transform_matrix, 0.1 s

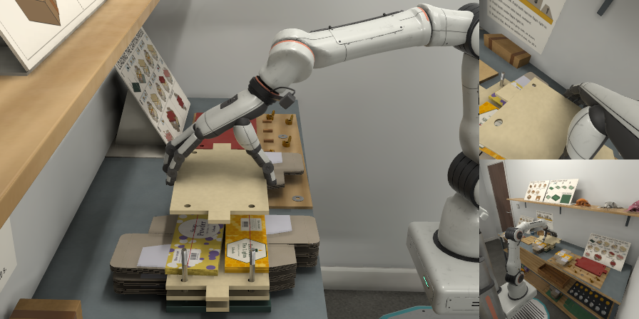R 657 175 151, 1 4 -100, 100 1 1, 136, tips 21 -33 165, 30 168 165, 6 168 167, -18 168 162, -40 157 139. Base. Camera 622 1372 759, 0 -91 -42, -100 0 1
matrix: -0.012 1.000 0.010 0.657 0.999 0.011 0.043 0.175 0.043 0.011 -0.999 0.151; gripper: 0.136; thumb: 0.021 -0.033 0.165; index: 0.030 0.168 0.165; middle: 0.006 0.168 0.167; ring: -0.018 0.168 0.162; little: -0.040 0.157 0.139
base: 0.000 0.000 0.000

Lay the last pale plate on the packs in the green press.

matrix: -0.016 1.000 0.011 0.656 0.999 0.016 0.050 0.218 0.050 0.012 -0.999 0.150; thumb: 0.019 -0.021 0.170; index: 0.030 0.155 0.170; middle: 0.006 0.158 0.170; ring: -0.017 0.163 0.164; little: -0.040 0.156 0.139
